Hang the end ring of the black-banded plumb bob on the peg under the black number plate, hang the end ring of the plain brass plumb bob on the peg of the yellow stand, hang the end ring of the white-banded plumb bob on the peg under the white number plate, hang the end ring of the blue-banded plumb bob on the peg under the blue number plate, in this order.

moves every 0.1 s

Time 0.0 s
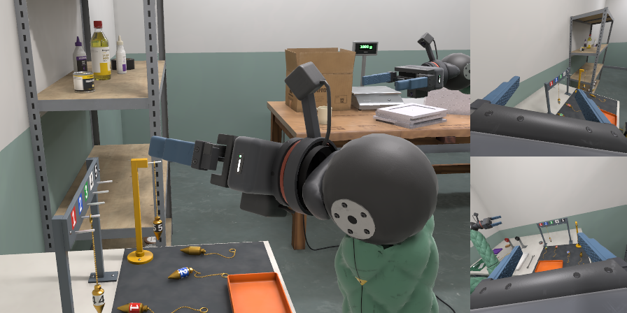C517 R580543527407507464464505593110e749573574 L489540381429507570568531566110e566650374

R501498498500500500460 L501499498
R498499498500500499460
R493501498501500498460
R483504498502500495460
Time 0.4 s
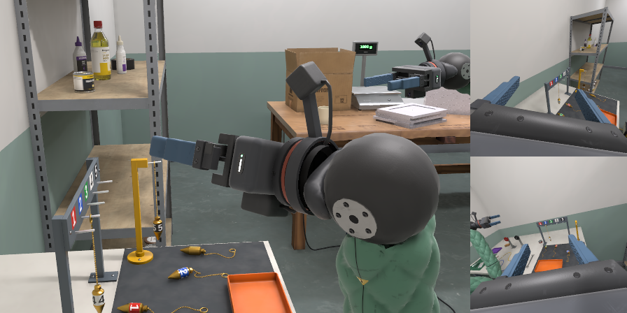C517 R579543527407509464464505593076e747574574 L490539380429507570568531566110e566650373

R473507499503501492460
R463510499504501488475
R456512499505502486500
R452513499505502484500 L500499498
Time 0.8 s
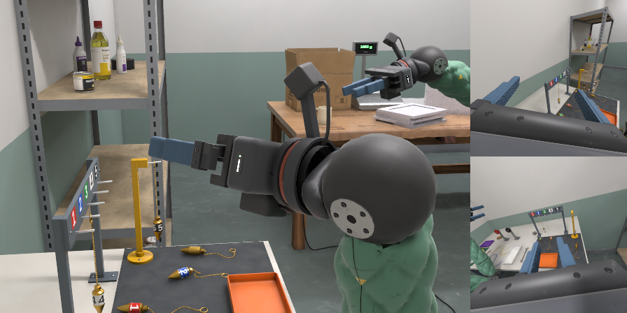C517 R564548527409525466466506594033e724584577 L489540381429507570568531566110e566650374

R447515499505502483500
R446515499506503482500 L501499498
R446516499506503482500
R446516500506503482500
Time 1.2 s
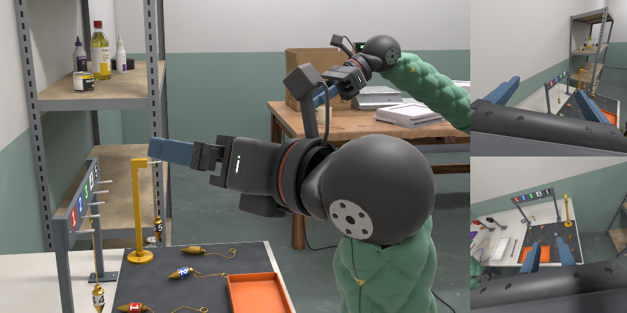C517 R537557527420553472471507596033e691586577 L489540381429507570568531567110e566650374

R444517500507503482500 L502498498
R444516500507504482500
R445517500507504483500
R446517501507504483500
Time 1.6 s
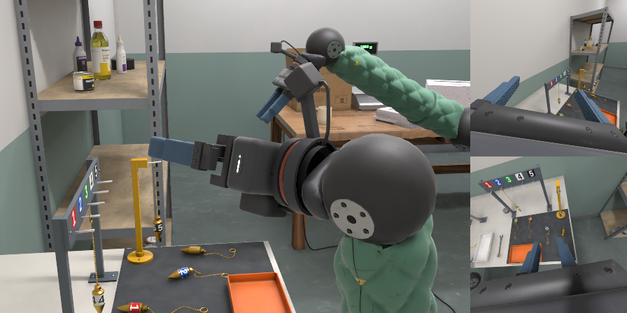C517 R512565528436575482477504597033e659579572 L489540381429507570568531567110e566650374

R446517501507504483500
R446517501507504484500
R445518500506504486500
R446518501504504489500
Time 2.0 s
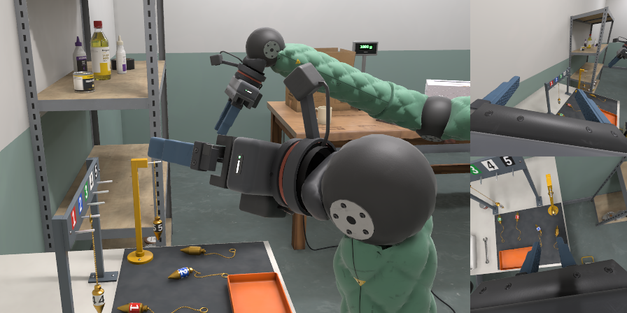C517 R488573528455589492483500598033e631570560 L489540381429507570568531567110e566650374

R444520501503503493500
R447520501502503496500
R453518501501503499500
R459516502500503500500
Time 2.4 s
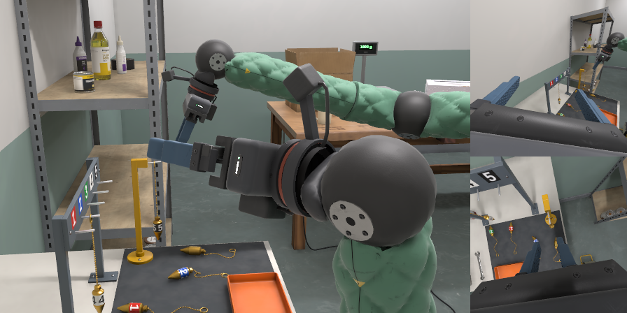C517 R465582528461592495487499599033e610564545 L489540380429507570568531567110e566650374

R469513503
R479512501
R487513501
R491513501
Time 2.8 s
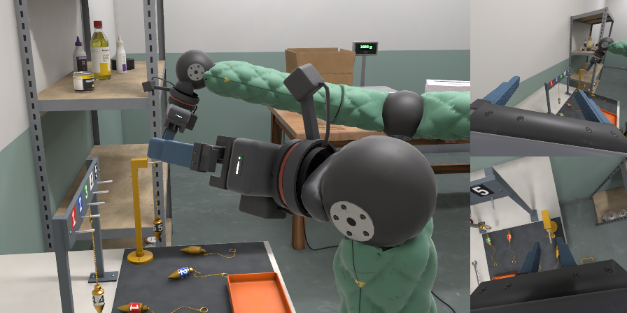C517 R456586528461592495487500599033e602562536 L489540380429507570568531567110e565650374

R492514501
R493513500
R495510499
R498505500
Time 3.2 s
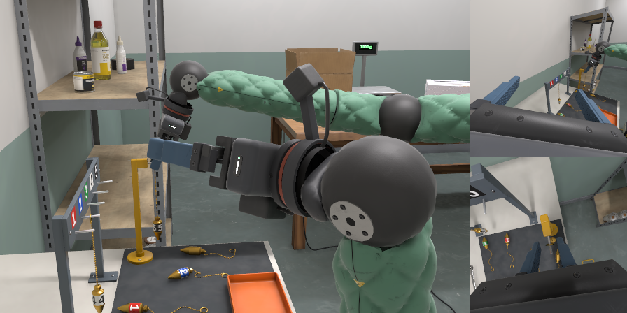C517 R452593528460592495488500599033e600563533 L489540380429507570568531567110e565650374

hold
hold
hold
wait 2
R501498500
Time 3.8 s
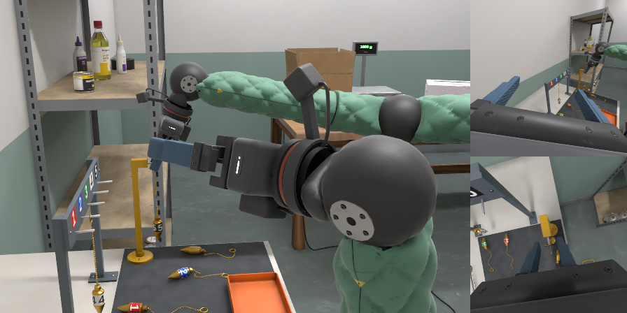C517 R452593528460592496488499599033e599564532 L489540380429507570568531566110e566650374

R501498500499500501468
R502498500
R502498501500500500500
R502498500
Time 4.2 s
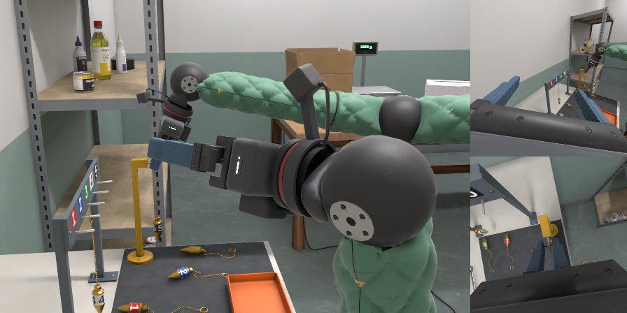C517 R452593528460591495488500599017e599564532 L489540380429507570568531566110e566650374

hold
R502496501
R503495502
R506494502
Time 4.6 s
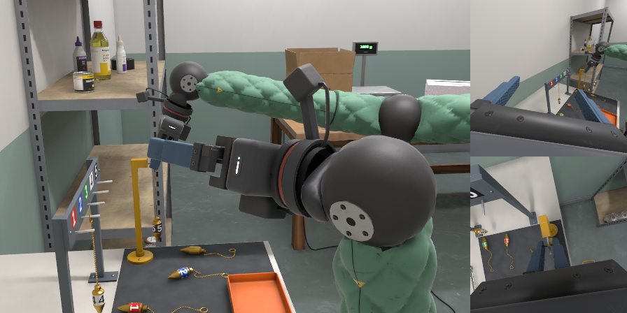C517 R452593528460591495488500599017e600564533 L489540380429507570568531566110e565650374

R509495502
R511496502
R511497501
R511497500
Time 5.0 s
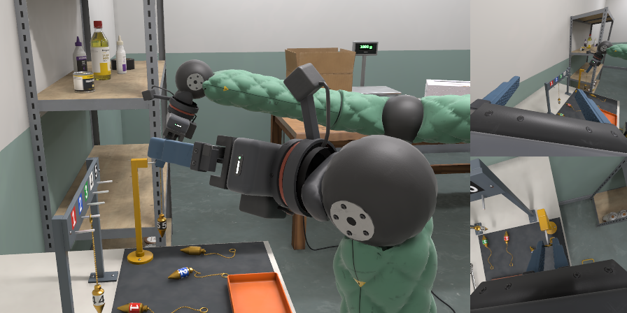C517 R455592529460591495488500599017e603565536 L489540380429507570568531566110e565650374

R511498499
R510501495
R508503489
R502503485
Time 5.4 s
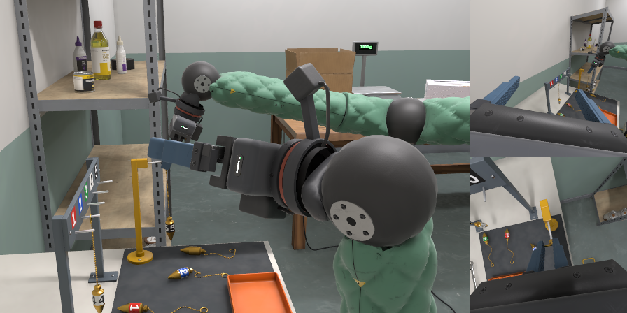C517 R458593527460591495488500599017e605567539 L489540380429507570568531566110e565650374

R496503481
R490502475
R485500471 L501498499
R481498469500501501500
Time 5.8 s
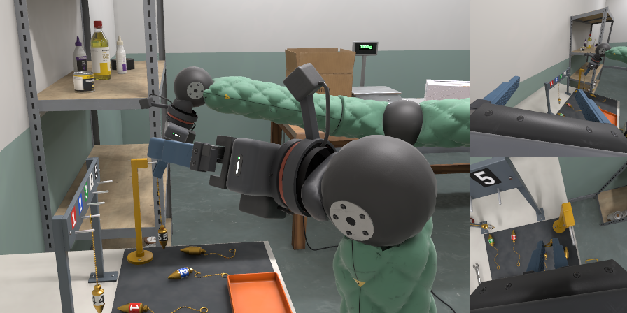C517 R454594516460592495488500599017e600567533 L489540380429507570568531566110e565650374

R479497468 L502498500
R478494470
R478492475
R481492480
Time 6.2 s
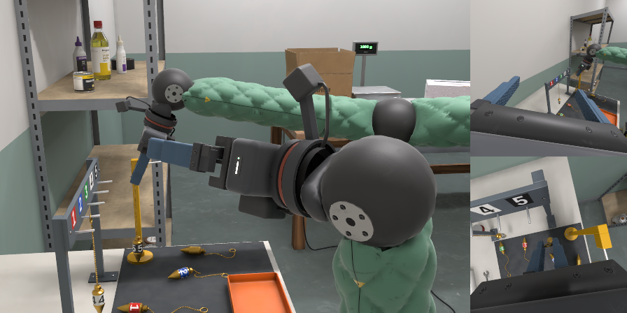C517 R444593503460591495488500599017e591563521 L489540380429507570568531567110e565650374

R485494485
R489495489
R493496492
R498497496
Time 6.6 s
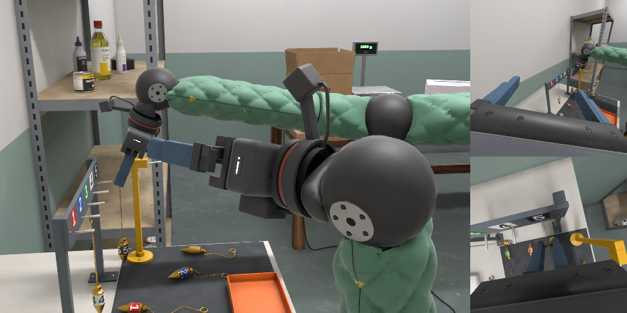C517 R438592498459591495489500599017e586559513 L489540380429507570568531567110e565650374

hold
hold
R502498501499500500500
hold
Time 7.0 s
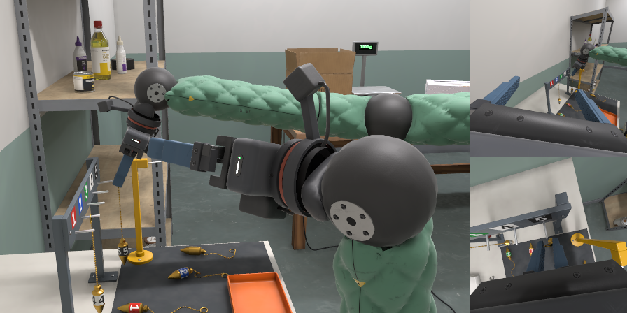C517 R437592498459591495488500599017e586559512 L489540380429507570568531567110e565650374

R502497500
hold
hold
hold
